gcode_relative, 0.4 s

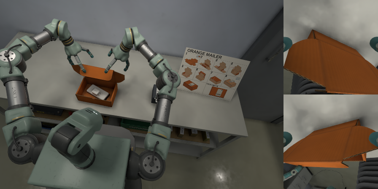R 583 35 1036, -2 42 -91, -82 -53 -23, 132, tips 0 -74 146, 64 37 147, -64 37 147. L 598 236 990, -5 -31 -95, 85 -51 13, 133, tips 0 75 147, 64 -37 147, -65 -37 146. Base. Camera -68 -142 1754, 55 -1 -84, 12 -99 9

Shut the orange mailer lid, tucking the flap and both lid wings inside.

T1 G91 G1 X-1.5 Y-2.0 Z-32.7 A-2.7 B-0.8 C-3.4 S121.4
T1 M100 (thumb) 0.0 5.2 0.2
T1 M100 (index) -4.9 -3.2 -0.2
T1 M100 (middle) 3.4 -2.1 0.4
T2 G91 G1 X0.0 Y0.0 Z0.0 A0.0 B0.0 C0.0 S129.3
T2 M100 (thumb) 0.0 -1.1 0.0
T2 M100 (middle) -1.0 0.8 -0.3
